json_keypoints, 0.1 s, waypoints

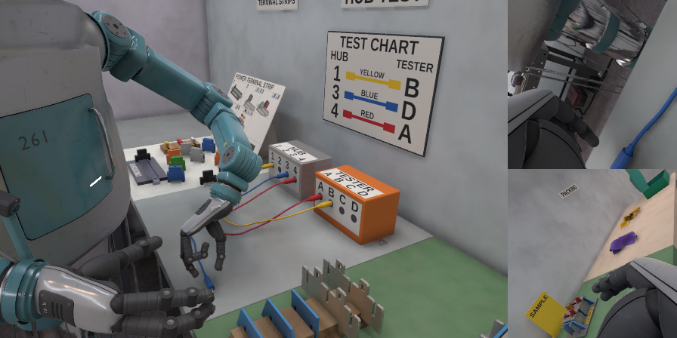R 408 -141 243, 53 84 -10, 83 -54 -10, 96, tips 15 -12 123, 21 106 124, 4 106 125. L 313 110 44, 27 -30 -92, 75 66 0, 19, tips 15 -23 124, 15 -71 125, 6 -44 74. Base. Camera 609 -445 512, -30 87 -38, 95 32 -2
{"right": {"points": [343.5, -241.5, 254.8, 359.2, -109.3, 248.4, 455.9, -172.2, 236.7], "thumb": [15.0, -12.0, 123.1], "index": [21.2, 105.6, 124.3], "middle": [4.0, 106.3, 125.3]}, "left": {"points": [281.3, 146.2, 153.6, 328.1, 123.2, 43.8, 298.7, 97.0, 43.8], "thumb": [15.2, -22.8, 123.9], "index": [15.3, -70.8, 125.4], "middle": [6.1, -43.5, 74.2]}, "base": [0.0, 0.0, 0.000]}

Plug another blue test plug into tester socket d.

{"right": {"points": [343.8, -241.3, 254.5, 359.5, -109.1, 248.0, 456.3, -172.1, 236.3]}, "left": {"points": [280.4, 147.4, 131.9, 324.0, 121.7, 22.0, 300.8, 101.0, 22.0], "thumb": [15.3, -29.3, 124.4], "index": [15.4, -63.8, 125.5], "middle": [5.9, -42.9, 72.9]}, "base": [0.1, 0.1, 0.000]}
